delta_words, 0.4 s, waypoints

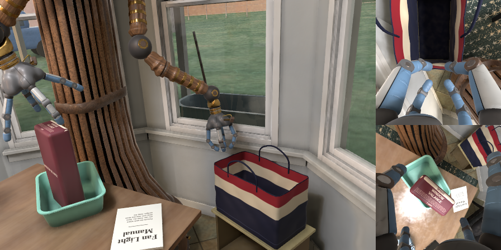R -480 288 951, 27 93 23, 67 0 -74, 190, tips 0 -106 179, 135 0 166, 1 103 178, -135 0 166. L 129 692 1453, 16 96 -21, -15 -19 -97, 50, tips 0 34 178, 33 0 179, 0 -35 178, -34 0 178. Camera 1355, -3 36 93, 100 8 0

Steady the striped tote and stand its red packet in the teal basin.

R right 1 up 36 tipaway 0 open 1t500501500i511500492m500502501r489500492 L up 6 tipaway 0 open 1t500500500i502500500m500500501r499501500
